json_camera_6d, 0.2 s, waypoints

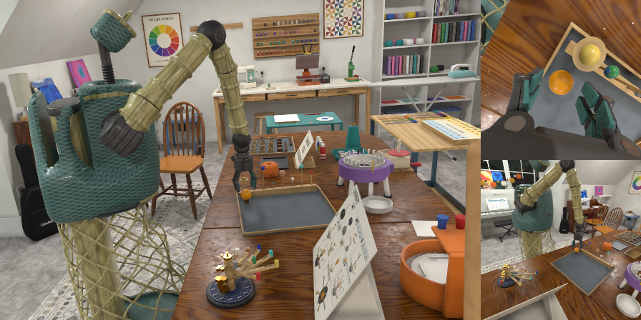R 23 124 1846, 8 95 31, 94 -18 30, 70. Base. Camera 1560, -8 -94 -32
{"arm": {"position": [0.023, 0.124, 1.846], "rotation": [-0.336, -0.271, 0.902, 0.938, -0.177, 0.297], "gripper": 0.070}, "base": [0.000, 0.000, 0.000]}

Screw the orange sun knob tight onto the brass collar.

{"arm": {"position": [0.023, 0.126, 1.845], "rotation": [-0.337, -0.273, 0.901, 0.938, -0.182, 0.295], "gripper": 0.070}, "base": [0.000, 0.000, 0.000]}
